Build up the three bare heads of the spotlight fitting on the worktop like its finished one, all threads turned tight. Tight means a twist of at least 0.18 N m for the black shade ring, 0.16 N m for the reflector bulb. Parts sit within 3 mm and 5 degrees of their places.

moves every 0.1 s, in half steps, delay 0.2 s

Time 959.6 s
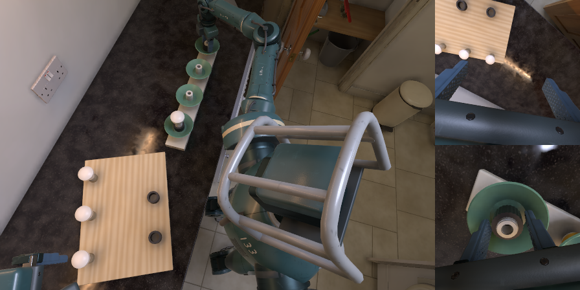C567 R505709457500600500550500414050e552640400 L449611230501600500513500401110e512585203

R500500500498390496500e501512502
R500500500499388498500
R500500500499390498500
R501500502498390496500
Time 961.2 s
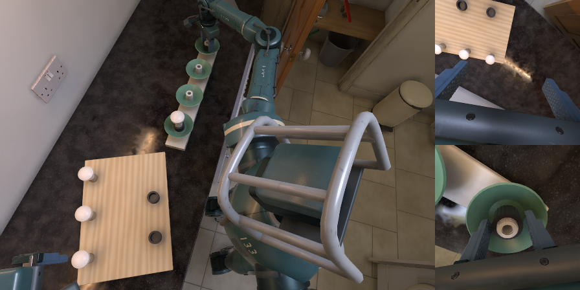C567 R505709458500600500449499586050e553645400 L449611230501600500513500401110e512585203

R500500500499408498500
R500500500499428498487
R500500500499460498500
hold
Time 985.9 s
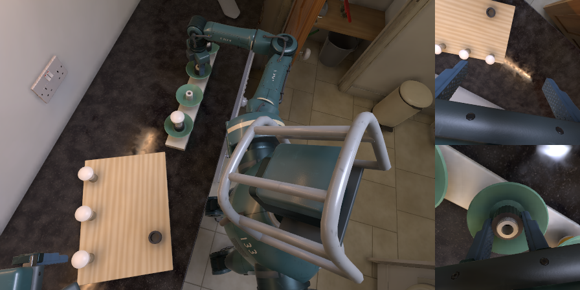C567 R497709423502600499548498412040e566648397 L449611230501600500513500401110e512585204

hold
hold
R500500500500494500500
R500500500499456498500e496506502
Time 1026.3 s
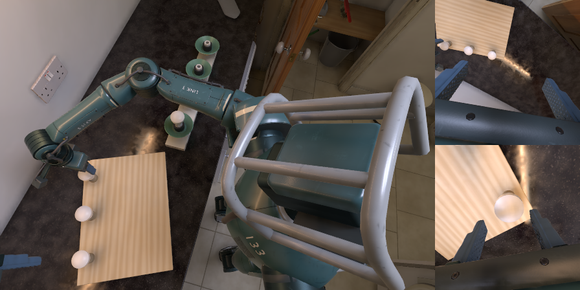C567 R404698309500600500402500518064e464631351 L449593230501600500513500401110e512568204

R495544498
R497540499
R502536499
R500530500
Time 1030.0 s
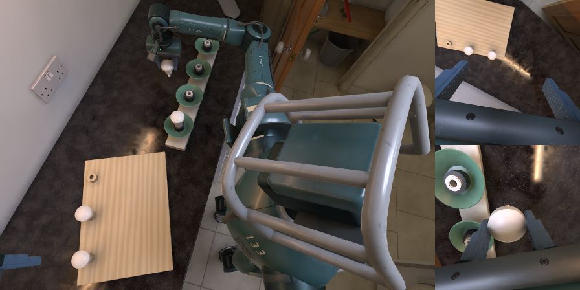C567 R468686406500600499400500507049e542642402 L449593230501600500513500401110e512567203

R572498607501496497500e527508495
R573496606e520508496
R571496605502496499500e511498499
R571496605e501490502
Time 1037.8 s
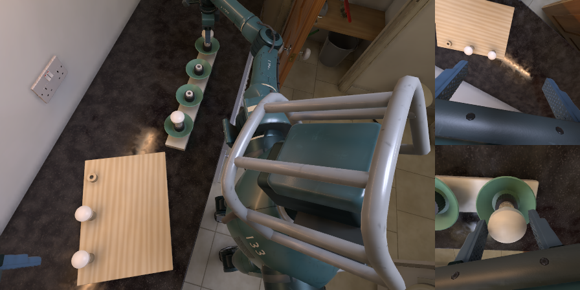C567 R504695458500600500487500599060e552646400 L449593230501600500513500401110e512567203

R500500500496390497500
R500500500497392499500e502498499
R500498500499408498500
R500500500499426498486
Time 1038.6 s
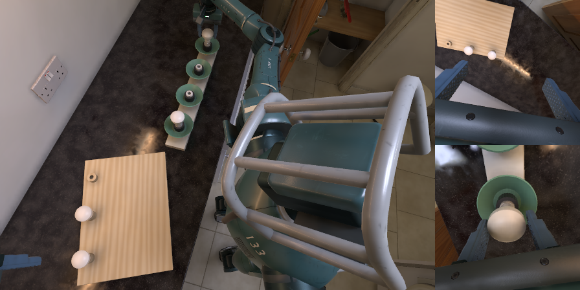C567 R504694458501600500400501510050e553643400 L449593230501600500513500401110e513567203

R498500501501546502500e499508498
R498500501502586504500
R498500501502606504500
R498500501504610503500e498506501
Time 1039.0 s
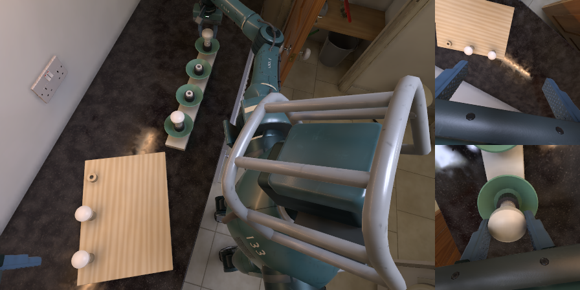C567 R504694458501600500402501522049e552644400 L449593230501600500513500401110e513567203

R498500501504612503500
R498500501505612504500e502512499
R498500501505612504500
R498500501504610503500e501512497
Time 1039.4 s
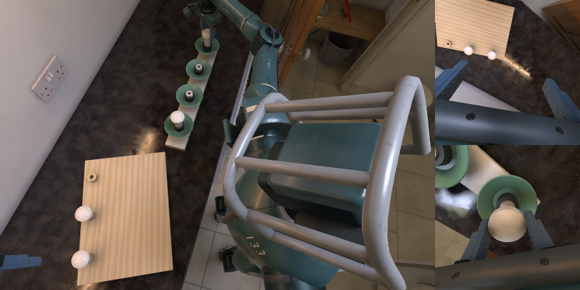C567 R504695457501600499447502585049e552645400 L449593230501600500513500401110e513567203

R498500501504610503500
R498500501505612502500
R499500503505612502500e501512497
R499500503505610502500
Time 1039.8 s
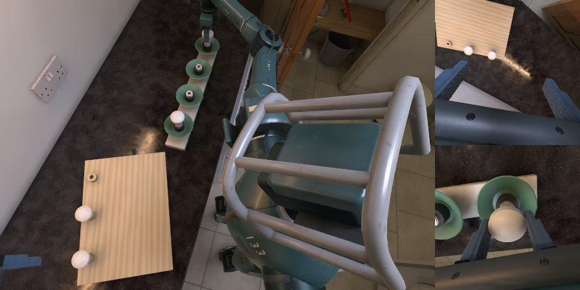C567 R504695457500600499515501599049e552647400 L449593230501600500513500401110e512567203

R499502503503612501500
R499502503503612501500e496506500
R499502503503610501500
R499502503503612501500e495512498
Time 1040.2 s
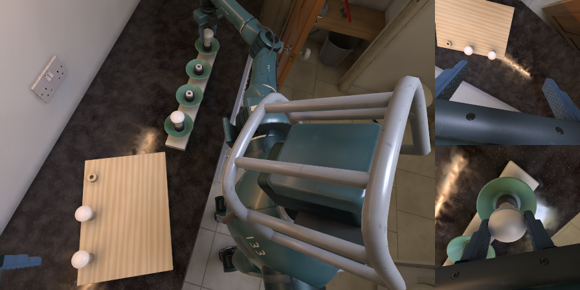C567 R504695457500600499588500548049e551648400 L449593230501600500513500401110e512567203

R499502503504612503500
R499502503504612503500
R499502503504612503500e496514497
R501502502504612503500
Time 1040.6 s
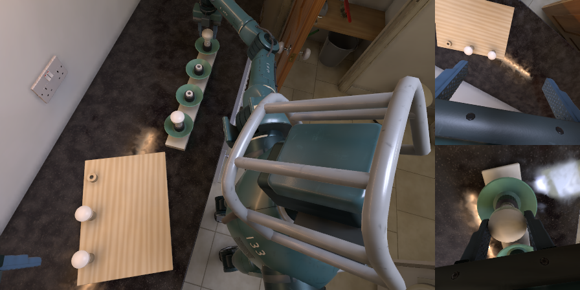C567 R504695457500600499595499470049e551650400 L449593230501600500513500401110e512567203

R501502502504610503500
R501502502504608503500e498514496
R501502502504592503500
R501502502504572503500
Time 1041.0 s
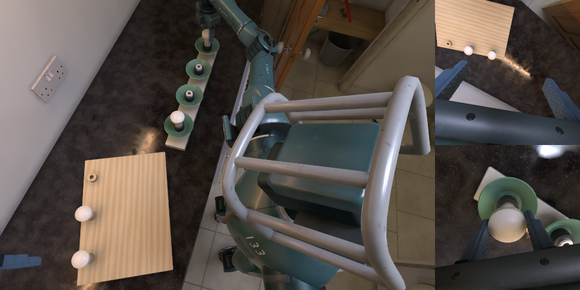C567 R504695457501600499543499410049e550651399 L449593230501600500513500401110e512567203

R501502502503542501500
hold
hold
hold
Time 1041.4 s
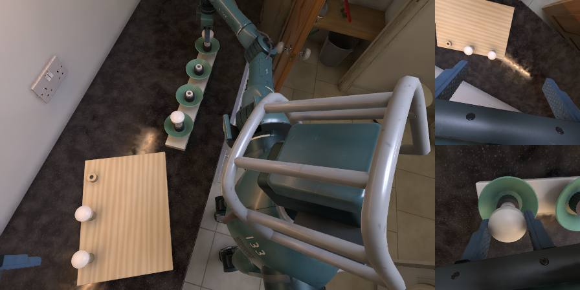C567 R504695457500600499492499400049e549653399 L449593230501600500513500401110e512567203

R501502502502500499511
hold
hold
hold
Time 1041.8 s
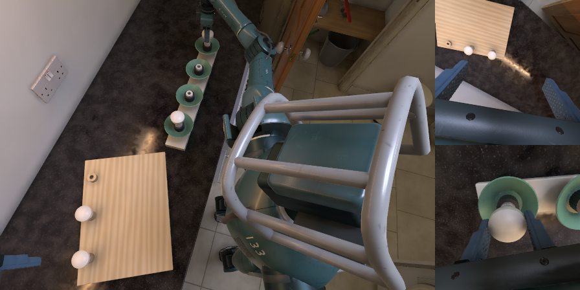C567 R504695458500600499491499400049e549653399 L449593230501600500513500401110e512567203

R499498498500474500500
R500498500499428498500e501496502
R500500500499396498500
R498500501497386499500e504492500
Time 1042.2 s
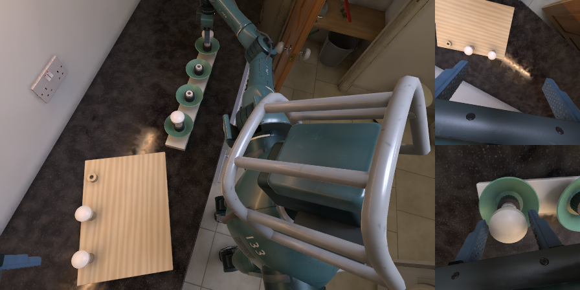C567 R504695458500600500498500400060e549653399 L449593230501600500513500401110e512567203

R498500501497384499500
R498500501497384499500e503490501
R500500500499382498500
R500500500499382498500e505492502
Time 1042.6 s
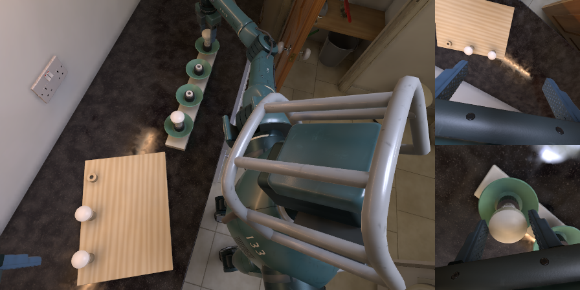C567 R504695458500600500570500428060e550651399 L449593230501600500513500401110e512567204

R500500500499384498500
R499500498498384496500e503494501
R500498500498384496500
R500500500497384499500e501494502
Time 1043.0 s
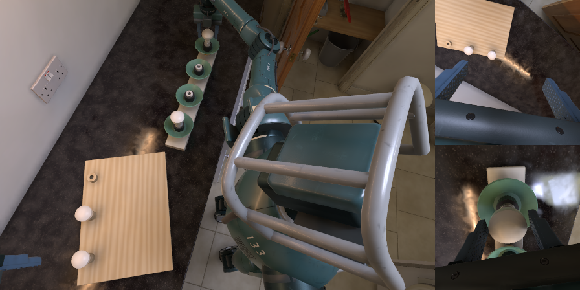C567 R504695458500600500600500506060e551649400 L449593230501600500513500401110e512568204

R500500500497384499500
R500500500499386498500e503494501
R500500500499384498500
R500500500499382498500e503496501
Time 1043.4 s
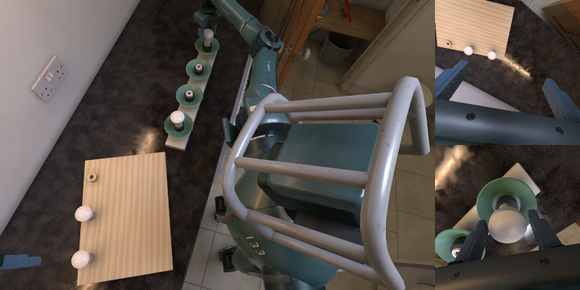C567 R504695458500600500569500572060e552647400 L449593230501600500513500401110e512568204

R500500500498392496500
R498500501499412498500
R498500501497442499486
R500500500499472498500e497504499
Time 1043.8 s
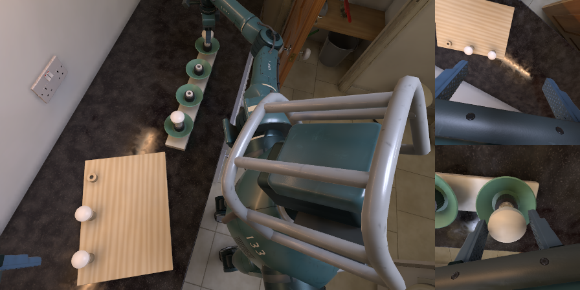C567 R504695458500600500492500600060e552646400 L449593230501600500513500401110e512567203

R500500500500492500500
hold
R499500503501526502500
R499500503503572501500
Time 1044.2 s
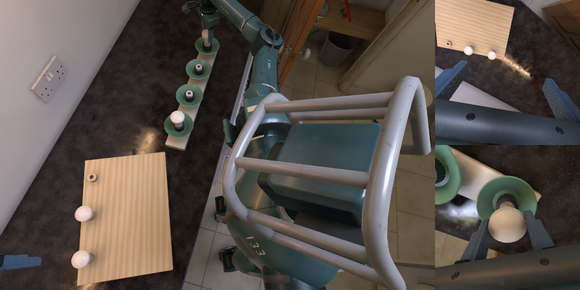C567 R504695457500600500457500590049e552646400 L449593230501600500513500401110e512567203

R499500503504604503500e500504500
R501500502504616503500
R501500502504618503500e499512498
R501500502504614503500
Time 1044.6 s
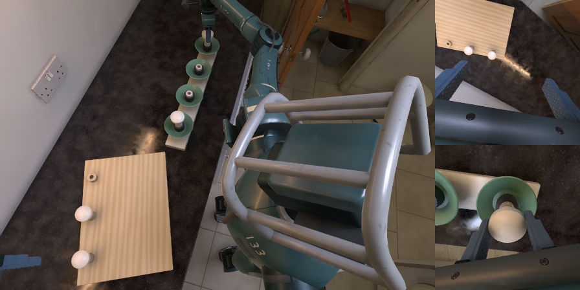C567 R504695457501600499499501600048e552646400 L449593230501600500513500401110e513567203

R500500500504616503500e501514497
R500500500504616503500
R500502500503616501500
R500502500503614501500e497508499
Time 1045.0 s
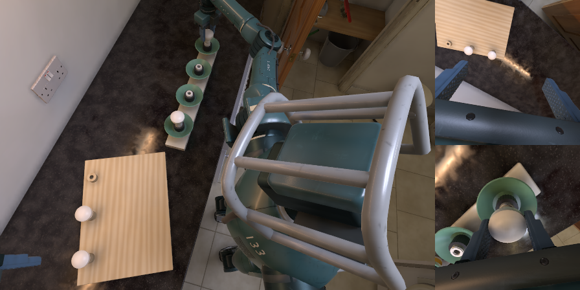C567 R504695458500600499574501567048e551648400 L449593230501600500513500401110e512567203

R500502500503614501500
R500502500503614501500e496514497
R500502500503614501500
R500502500504618503500e496516497
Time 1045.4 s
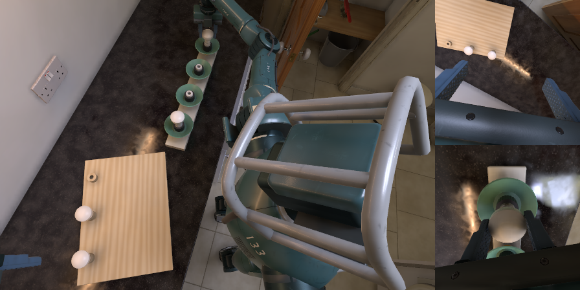C567 R504695458500600500599500489048e551649400 L449593230501600500513500401110e512567204

R500502500502606504500
R498502501502588504500
R498500501501560502500
R500500500501530502500
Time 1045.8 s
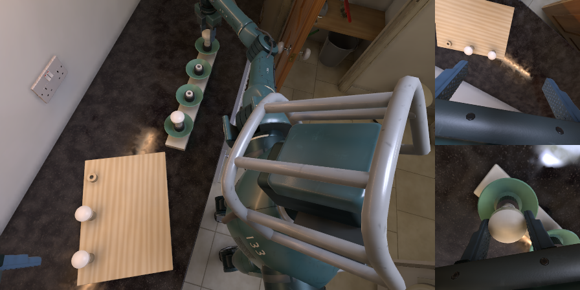C567 R504695458500600500560500420048e550652399 L449593230501600500513500401110e512567203

hold
hold
hold
hold
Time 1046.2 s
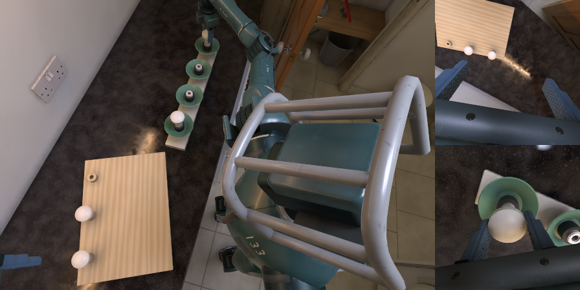C567 R504695457500600500537500407049e550652399 L449593230501600500513500401110e512567203

hold
hold
hold
R500500500500502500515
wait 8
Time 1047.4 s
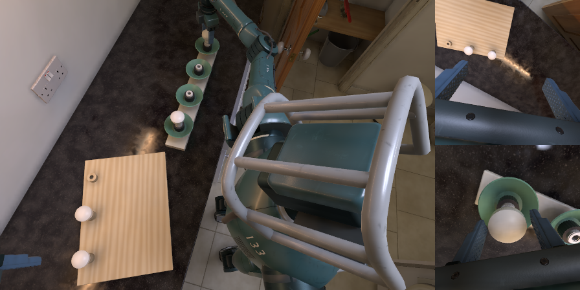C567 R504695458500600500537500407064e550652399 L449593230501600500513500401110e512567203

hold
R500480500
R498456496
R488432482502488499500e509468504
R478426460502474499500e515458508
R460452431499452498500e526458502
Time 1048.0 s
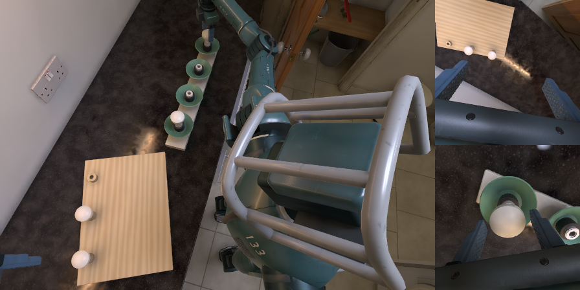C567 R504692458500600500537500407064e550651400 L449593230501600500513500401110e512567203

R445488407499436498500e533458498
R439510392499428498500e532460496
R440514389497428499500e515478499 Le499498498
R440514389497428499500e500494500
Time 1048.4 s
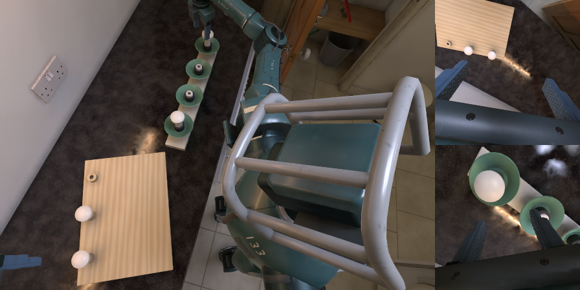C567 R497681444501600501564500423064e555642400 L449593230501600500513500401110e512568204

R439514392498428501500e486500503
R439514392497428499500e478502505
R438512390497428499500e465500507
R439512392498428501500
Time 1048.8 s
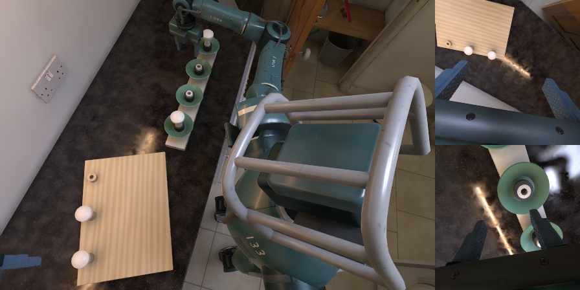C567 R485684421501600501594500466064e556639400 L449593230501600500513500401110e512567203

R439512392498428501500
R441512391497430499500
R440512389497428499500
R440512389499428498500
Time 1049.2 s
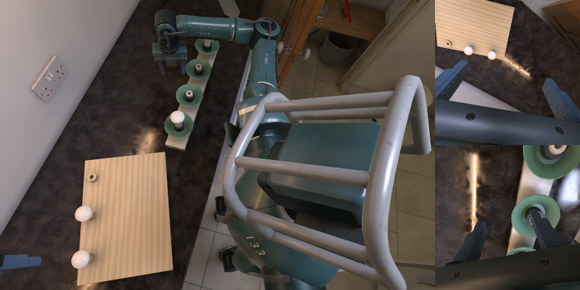C567 R474686400500600501599500512064e547638402 L449593230501600500513500401110e512567203

R443512390500428500500
R443512392498430501500
R441512391498430501500
R440512389498430501500
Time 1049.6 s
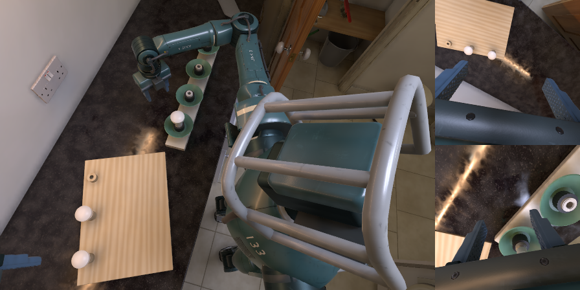C567 R460688374501600501575499566064e529635402 L449593230501600500513500401110e513567203

R441512391500430500500
R443512390499428498500e396488452
R443512392497430499500
R442510393498430501500
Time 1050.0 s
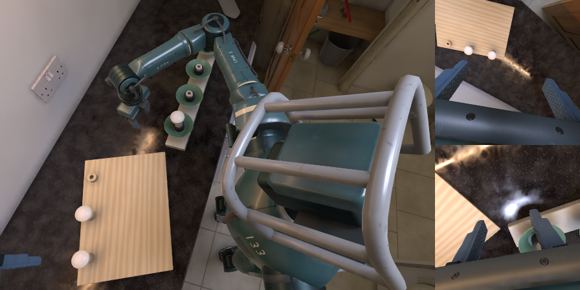C567 R449690354500600500538500592064e507633396 L449593230501600500513500401110e513567203

R443512392498428501500
R443512390500428500500
R443510390500428500500
R445510391498430501500
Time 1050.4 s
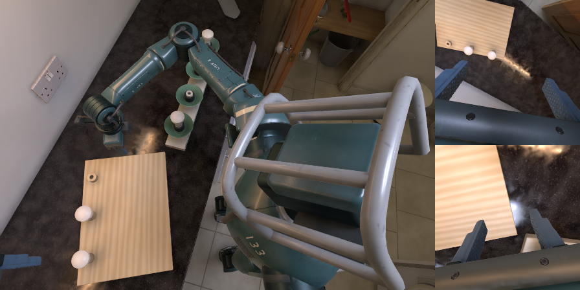C567 R435693328501600500480500598064e486632383 L449593230501600500513500401110e512568204

R443512392498430501500
R443512392498428501500
R444512394501430502500
R445512395501430502500
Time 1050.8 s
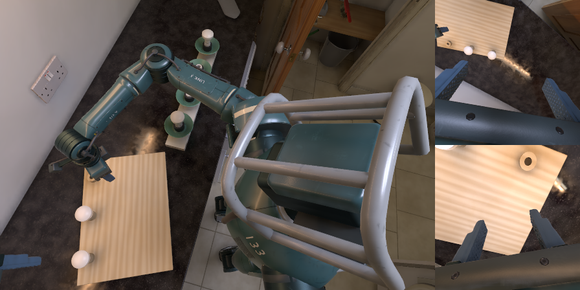C567 R425695308501600500438501578064e470633363 L449593230501600500513500401110e512568203

R450512404500436500500
R461508428498450501500
R474506453498468501500
R486502478498484501500
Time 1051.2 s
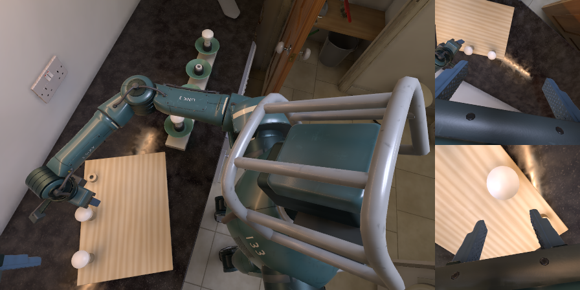C567 R412698283501600501405501532064e461636338 L449593230501600500513500401110e512568203

hold
hold
hold
hold
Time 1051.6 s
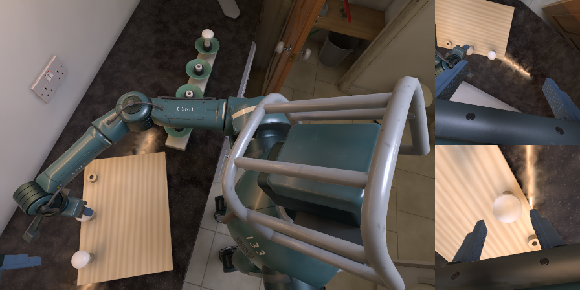C567 R408698276501600500401501517064e460637330 L449593230501600500513500401110e512568203

R498518496
R498534492
R499542494
R499540498
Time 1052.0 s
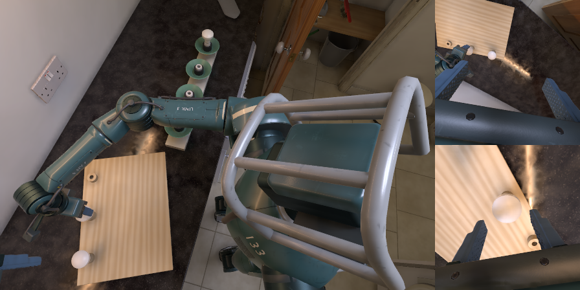C567 R408699276500600499402500517064e460638329 L449593230501600500513500401110e512568203

R501538502
R502530499501500502500
R502518499
hold
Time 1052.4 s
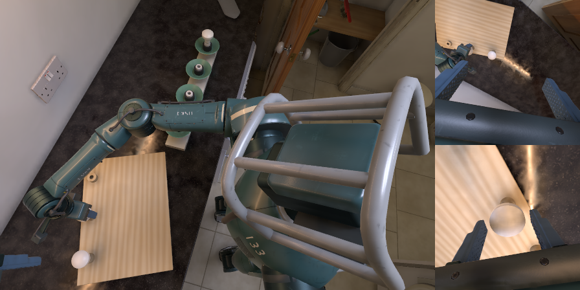C567 R408707275500600499402500518064e460642328 L449593230501600500513500401110e512568203

hold
R500500500500500500482
hold
hold
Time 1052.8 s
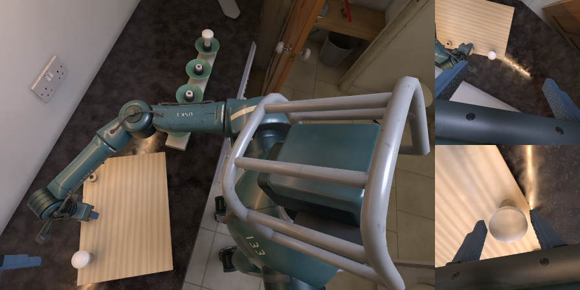C567 R408710275500600500402500518064e460643327 L449593230501600500513500401110e512568203

hold
hold
hold
R500476500
R502452508
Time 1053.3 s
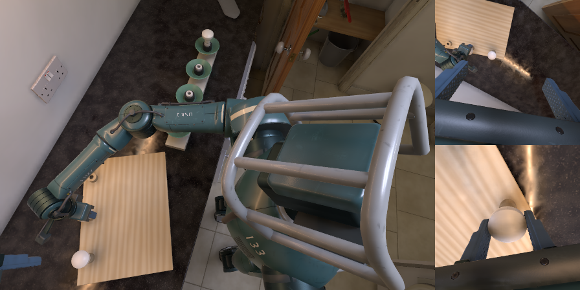C567 R408710275500600500402500518049e460643327 L449593230501600500513500401110e512568203

R514432531500496500500
R532428560500492500500
R548446588500490500500
R557474605500490500500e532476622
